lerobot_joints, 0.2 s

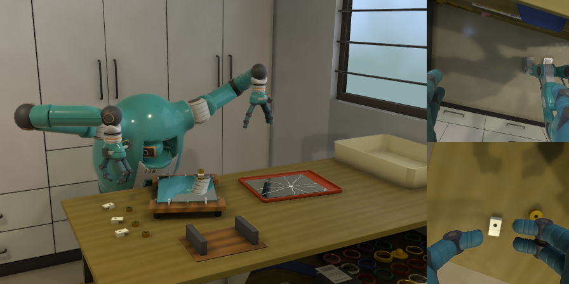R joints 118 107 -74 128 -71 90 -149, 393 -328 86, 0 1 -100, 95 31 1, 31, tips 0 -24 130, 12 23 131, -12 24 131. L joints 127 137 -70 127 -61 109 -67, 270 450 171, -1 0 -100, 0 -100 0, 126, tips 0 75 145, 12 -74 147, -12 -74 147. Torso joints 340. Base. Camera 1829 -1001 640, -77 59 -26, 61 79 0
{"right_j1.pos": 117.9, "right_j2.pos": 106.6, "right_j3.pos": -74.1, "right_j4.pos": 127.9, "right_j5.pos": -70.9, "right_j6.pos": 89.9, "right_j7.pos": -149.3, "right_grip.pos": 25, "right_thumb_x.pos": 0.0, "right_thumb_y.pos": -24.3, "right_thumb_z.pos": 129.6, "right_index_x.pos": 11.5, "right_index_y.pos": 23.5, "right_index_z.pos": 130.5, "right_middle_x.pos": -11.5, "right_middle_y.pos": 23.8, "right_middle_z.pos": 130.7, "left_j1.pos": 127.0, "left_j2.pos": 136.8, "left_j3.pos": -69.7, "left_j4.pos": 126.6, "left_j5.pos": -61.1, "left_j6.pos": 109.1, "left_j7.pos": -66.6, "left_grip.pos": 100, "left_thumb_x.pos": 0.0, "left_thumb_y.pos": 75.1, "left_thumb_z.pos": 145.4, "left_index_x.pos": 11.5, "left_index_y.pos": -74.0, "left_index_z.pos": 146.6, "left_middle_x.pos": -11.5, "left_middle_y.pos": -74.0, "left_middle_z.pos": 146.6, "t1.pos": 340.2, "forward.pos": 0.0, "left.pos": 0.0, "turn_left.pos": 0.0}

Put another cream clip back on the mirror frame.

{"right_j1.pos": 113.7, "right_j2.pos": 109.5, "right_j3.pos": -76.0, "right_j4.pos": 128.4, "right_j5.pos": -74.3, "right_j6.pos": 85.7, "right_j7.pos": -159.0, "right_grip.pos": 25, "right_thumb_x.pos": 0.0, "right_thumb_y.pos": -24.4, "right_thumb_z.pos": 129.5, "right_index_x.pos": 11.5, "right_index_y.pos": 23.6, "right_index_z.pos": 130.4, "right_middle_x.pos": -11.5, "right_middle_y.pos": 24.0, "right_middle_z.pos": 130.6, "left_j1.pos": 127.0, "left_j2.pos": 136.7, "left_j3.pos": -69.7, "left_j4.pos": 126.6, "left_j5.pos": -61.1, "left_j6.pos": 109.1, "left_j7.pos": -66.6, "left_grip.pos": 100, "left_thumb_x.pos": 0.0, "left_thumb_y.pos": 75.1, "left_thumb_z.pos": 145.4, "left_index_x.pos": 11.5, "left_index_y.pos": -74.0, "left_index_z.pos": 146.6, "left_middle_x.pos": -11.5, "left_middle_y.pos": -74.0, "left_middle_z.pos": 146.6, "t1.pos": 340.2, "forward.pos": 0.0, "left.pos": 0.0, "turn_left.pos": 0.0}
